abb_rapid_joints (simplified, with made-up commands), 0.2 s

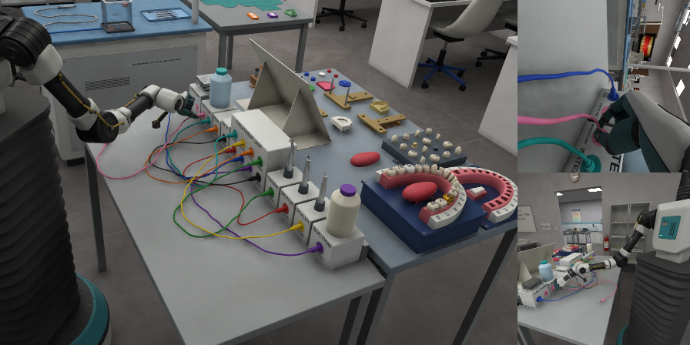R joints 20 16 71 23 -32 -72, 615 -395 52, 55 -55 -63, 70 71 1, 0, tips 18 38 123, 19 55 124, 7 45 63, -10 43 56, -22 42 51. Torso joints 430. Base. Camera -1031 -1051 1022, 80 19 -57, 28 -95 9
MoveAbsJ [19.8,16.3,71.4,22.8,-31.9,-72.5], v10, fine, tool0;
g_MoveTo 0.0;
Set_thumb [17.7,38.4,123.2];
Set_index [19.0,54.9,124.5];
Set_middle [6.7,44.8,62.8];
Set_ring [-10.2,43.0,56.2];
Set_little [-21.9,41.6,51.0];
Set_torso [429.9];
Set_base [0.0,0.0,0.0];

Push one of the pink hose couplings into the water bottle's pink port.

MoveAbsJ [20.1,16.5,70.8,22.5,-31.0,-72.9], v30, fine, tool0;
Set_thumb [17.4,59.3,114.2];
Set_index [20.0,33.8,114.4];
Set_ring [-10.6,42.5,55.9];
Set_little [-21.3,41.1,51.4];
Set_base [-0.1,0.1,0.0];
